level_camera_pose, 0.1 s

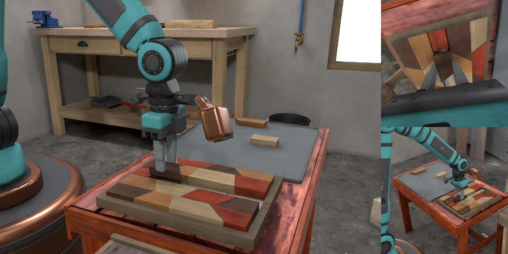R -56 299 681, 0 100 0, 43 0 90, 38. Camera 926, 0 30 95, 100 1 0
R486575420500600500543500590038

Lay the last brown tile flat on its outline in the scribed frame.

R486578420500600500543500590028
